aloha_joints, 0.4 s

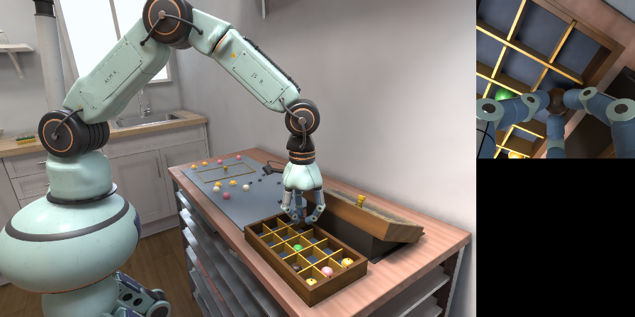R joints 39 41 88 6 46 -42, 420 -352 65, -1 0 -100, 100 -2 -1, 17, tips 0 -15 146, 15 9 146, -15 8 147. Torso joints 279. Base. Camera 28 -789 425, 44 84 -32, 87 -48 -8
[0.674, 0.710, 1.543, 0.113, 0.797, -0.727, 0.12, 0.000, -0.015, 0.146, 0.015, 0.009, 0.146, -0.015, 0.008, 0.147, 0.279, 0.000, 0.000, 0.000]

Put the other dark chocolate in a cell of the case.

[0.671, 0.716, 1.552, 0.113, 0.779, -0.725, 0.02, 0.000, -0.010, 0.143, 0.007, 0.005, 0.143, -0.006, 0.004, 0.143, 0.279, 0.000, 0.000, 0.000]
